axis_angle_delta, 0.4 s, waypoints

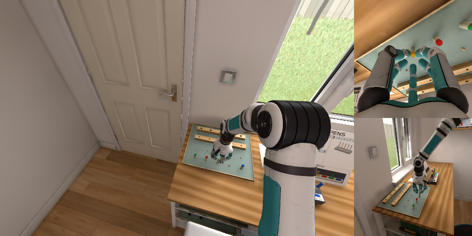R 566 110 74, 0 0 -100, 99 15 0, 28, tips 0 -22 146, 21 -6 146, 13 18 147, -13 18 147, -21 -7 147. Base. Camera 22 211 845, 70 21 -68, 28 -96 0

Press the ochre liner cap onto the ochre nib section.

position: -0.1 0.2 -2.8; rotation: -0.11 -0.09 -0.99 0.5; gripper: 1.5; thumb: 0.0 0.6 0.1; index: -0.6 0.1 0.0; middle: -0.5 -0.6 0.0; ring: 0.4 -0.5 0.0; little: 0.7 0.2 0.0
base: 0.0 0.0 0.0
